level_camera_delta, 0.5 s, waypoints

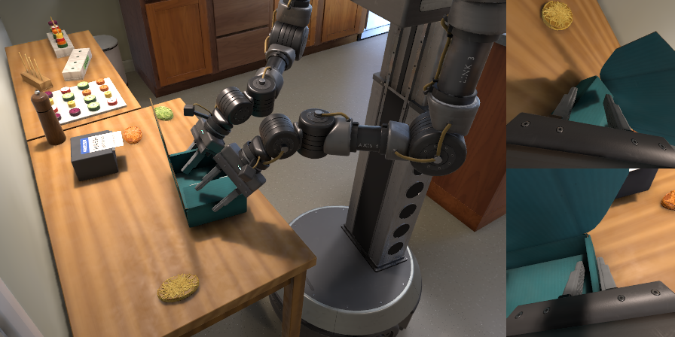R -194 681 816, -65 72 -24, -35 0 94, 25. L -110 625 639, -73 66 -15, -63 -57 53, 49. Base. Camera 707, -1 65 76, 100 2 0

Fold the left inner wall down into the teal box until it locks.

R498507501499500502500 L493513502479511492499 B500500500
